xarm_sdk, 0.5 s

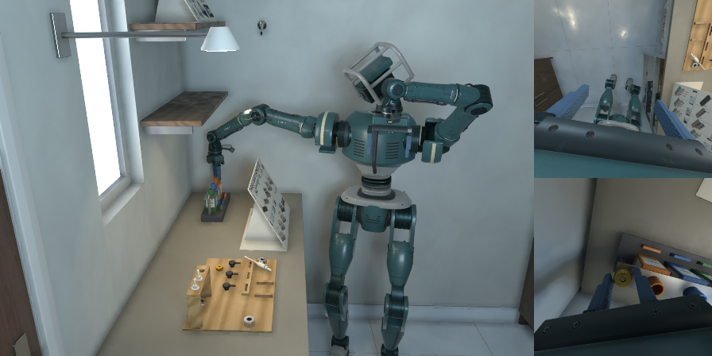R -54 -793 929, -1 1 -100, 70 72 0, 35. L 411 68 1261, 0 0 -100, 0 -100 0, 110. Base. Camera 1886 166 1683, -89 -32 -34, -33 94 -1
right.set_servo_cartesian([-54.4, -793.1, 929.0, 179.9, -0.7, 135.9])
right.set_gripper_position(274)
left.set_servo_cartesian([411.4, 67.7, 1260.6, 180.0, 0.0, 0.1])
left.set_gripper_position(850)
base.move(0.0, 0.0, 0.0)

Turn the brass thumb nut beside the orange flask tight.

right.set_servo_cartesian([-54.0, -792.9, 928.9, 179.8, -0.6, 194.5])
left.set_servo_cartesian([411.4, 67.8, 1260.6, 180.0, -0.1, 0.1])
